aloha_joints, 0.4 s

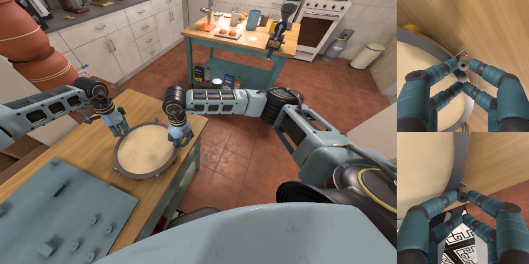R joints 74 26 -83 103 -104 93 -36, 425 -45 64, -1 0 -100, 37 -93 0, 9, tips 19 -13 130, 19 13 131, -19 5 128, -19 -6 128. L joints 94 34 -107 76 -83 76 50, 559 194 64, 0 0 -100, 99 16 0, 9, tips 19 13 130, 19 -12 130, -19 -6 128, -19 6 127. Torso joints 678. Base. Head -18 54. Camera 123 -21 548, 55 -18 -82, -30 -95 0
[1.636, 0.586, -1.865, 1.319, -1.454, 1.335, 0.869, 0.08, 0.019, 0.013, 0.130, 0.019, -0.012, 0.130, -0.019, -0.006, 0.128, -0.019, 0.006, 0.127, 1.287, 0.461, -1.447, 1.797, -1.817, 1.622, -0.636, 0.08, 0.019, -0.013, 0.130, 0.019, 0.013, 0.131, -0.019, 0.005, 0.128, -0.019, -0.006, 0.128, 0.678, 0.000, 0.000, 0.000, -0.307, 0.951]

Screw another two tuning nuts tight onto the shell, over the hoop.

[1.623, 0.657, -1.837, 1.426, -1.497, 1.344, -0.113, 0.00, 0.018, 0.002, 0.125, 0.019, 0.005, 0.122, -0.019, 0.003, 0.123, -0.019, -0.003, 0.123, 1.228, 0.387, -1.384, 1.743, -1.875, 1.673, 0.373, 0.00, 0.019, -0.004, 0.127, 0.019, 0.000, 0.125, -0.019, -0.001, 0.125, -0.019, 0.000, 0.125, 0.678, 0.000, 0.000, 0.000, -0.306, 0.951]
